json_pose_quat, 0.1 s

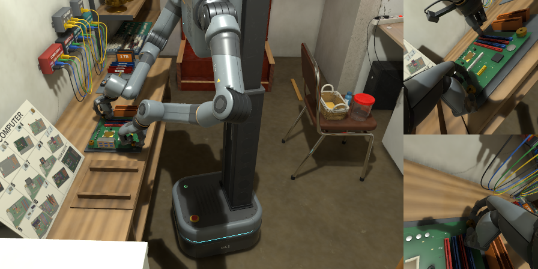R 503 -81 29, 0 -1 -100, 56 -83 1, 9, tips 17 28 107, 25 63 109, 6 44 69, -13 40 60. L 395 152 30, 0 1 -100, -86 51 0, 10, tips 17 -27 107, 25 -63 109, 6 -44 67, -13 -40 59. Base. Camera 365 1248 872, -18 -78 -60, -97 23 0
{"right": {"position": [0.503, -0.081, 0.029], "rotation": [0.004, 0.956, 0.293, -0.001], "gripper": 0.009, "thumb": [0.017, 0.028, 0.107], "index": [0.025, 0.063, 0.109], "middle": [0.006, 0.044, 0.069], "ring": [-0.013, 0.040, 0.060]}, "left": {"position": [0.395, 0.152, 0.030], "rotation": [0.003, -0.493, 0.870, 0.002], "gripper": 0.010, "thumb": [0.017, -0.027, 0.107], "index": [0.025, -0.063, 0.109], "middle": [0.006, -0.044, 0.067], "ring": [-0.013, -0.040, 0.059]}, "base": [0.000, 0.000, 0.000]}

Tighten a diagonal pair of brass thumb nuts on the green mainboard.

{"right": {"position": [0.505, -0.082, 0.029], "rotation": [0.004, 0.868, 0.497, 0.000], "gripper": 0.015, "thumb": [0.017, 0.023, 0.107], "index": [0.025, 0.067, 0.108]}, "left": {"position": [0.393, 0.154, 0.031], "rotation": [0.005, -0.673, 0.740, 0.000], "gripper": 0.014, "thumb": [0.017, -0.024, 0.107], "index": [0.025, -0.067, 0.109]}}
